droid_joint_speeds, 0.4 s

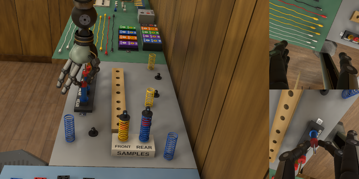R joints 112 38 -123 128 -66 4 -28, 403 -182 929, -3 -1 -100, -92 -39 3, 15, tips 0 -17 144, 23 88 141, 0 15 145, -23 81 144. L joints 140 49 -130 122 -74 26 -114, 445 275 1079, 0 0 -100, 0 -100 0, 126, tips 0 76 145, 23 -74 147, 0 -74 147, -23 -74 147. Torso joints 749. Base. Camera 312 -1001 1451, 27 79 -55, 96 -27 8

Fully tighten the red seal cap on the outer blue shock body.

[-0.05, 0.05, 0.06, -0.01, -0.04, 0.00, 0.62, 1.00, 0.000, 0.000, 0.000, 0.000, 0.000, 0.000, 0.000, 0.000, 0.000, 0.000, 0.000, 0.000, 0.00, 0.00, 0.00, 0.00, 0.00, 0.00, 0.00, 0.00, 0.000, 0.000, 0.000, 0.000, 0.000, 0.000, 0.000, 0.000, 0.000, 0.000, 0.000, 0.000, 0.000, 0.000, 0.000, 0.000]
